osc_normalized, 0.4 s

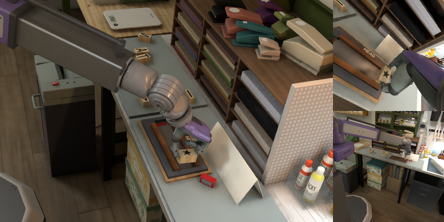R 597 -541 824, -13 -2 -99, 98 -17 -13, 24, tips 15 16 122, 15 77 123, 6 33 76, -8 29 69, -17 31 61. Base. Camera 75 -1214 1613, 43 66 -61, 87 -49 8

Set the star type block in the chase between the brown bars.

[0.001, 0.007, -0.005, 0.000, 0.000, 0.000, 0.81, 0.000, 0.000, 0.000, 0.000, 0.000, 0.000, 0.000, 0.000, 0.000, 0.000, 0.000, 0.000, 0.000, 0.000, 0.000, 0.000, 0.000, 0.000]
